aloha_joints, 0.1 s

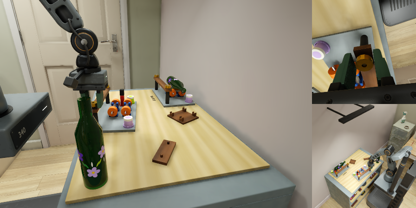R joints -4 12 137 1 31 103, 365 24 111, 0 1 -100, -99 16 0, 32. Torso joints 411. Base. Camera 444 -528 317, 21 90 -37, 97 -22 1
[-0.075, 0.214, 2.387, 0.010, 0.540, 1.802, 0.34, 0.411, 0.000, 0.000, 0.000]

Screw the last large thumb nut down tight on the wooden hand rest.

[-0.076, 0.214, 2.389, 0.006, 0.537, 1.317, 0.34, 0.411, 0.000, 0.000, 0.000]
